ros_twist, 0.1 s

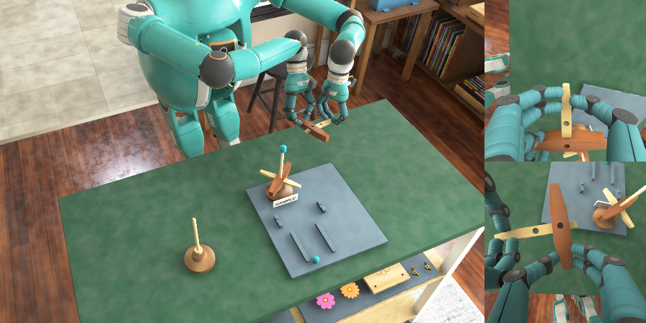R 440 80 937, 46 -19 -87, -10 -98 16, 14, tips 0 -15 144, 12 16 146, -12 16 145. L 487 162 920, 10 -10 -99, 99 -4 10, 8, tips 0 14 130, 12 -10 131, -12 -11 131. Base. Camera 1143 -679 1864, -54 40 -74, 60 80 0

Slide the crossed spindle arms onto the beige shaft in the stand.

right_twist: {linear: {x: 0.000, y: 0.000, z: 0.000}, angular: {x: 0.00, y: 0.00, z: 0.00}}
right_gripper: {position: 0.000}
right_thumb: {thumb_x: 0.000, thumb_y: 0.000, thumb_z: 0.000}
right_index: {index_x: 0.000, index_y: 0.000, index_z: 0.000}
right_middle: {middle_x: 0.000, middle_y: 0.000, middle_z: 0.000}
left_twist: {linear: {x: 0.000, y: 0.000, z: 0.005}, angular: {x: 0.00, y: 0.00, z: 0.00}}
left_gripper: {position: 0.008}
left_thumb: {thumb_x: 0.000, thumb_y: 0.025, thumb_z: 0.010}
left_index: {index_x: 0.000, index_y: -0.025, index_z: 0.010}
left_middle: {middle_x: 0.000, middle_y: -0.025, middle_z: 0.005}
cmd_vel: {linear: {x: 0.000, y: 0.000}, angular: {z: 0.00}}
